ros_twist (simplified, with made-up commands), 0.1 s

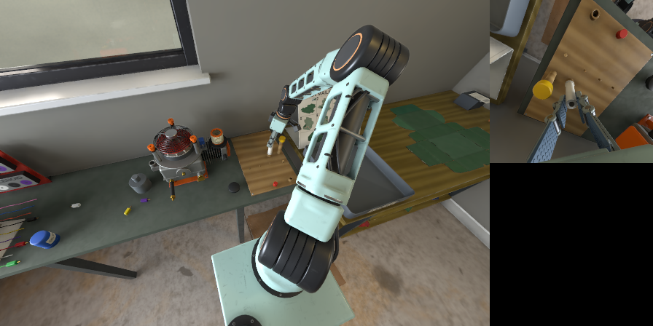R 540 -222 894, 13 12 -98, -70 71 0, 22. Base. Camera -9 111 1538, 57 -20 -79, -33 -94 0

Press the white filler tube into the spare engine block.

twist: {linear: {x: 0.000, y: 0.000, z: 0.000}, angular: {x: 0.00, y: 0.00, z: 0.00}}
gripper: {position: 0.000}
cmd_vel: {linear: {x: 0.000, y: 0.000}, angular: {z: 0.00}}
